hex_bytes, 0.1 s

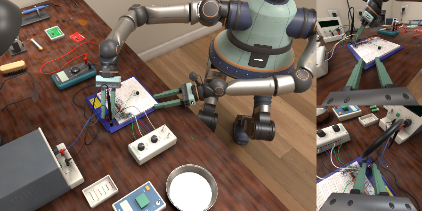R -159 782 602, -4 75 -66, -100 -1 5, 18. L 16 797 683, -96 28 -5, -6 0 100, 36. Camera 817, 2 77 64, 100 -2 0

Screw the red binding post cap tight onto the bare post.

8028077FB8F68066E7C618008018008008008008CF
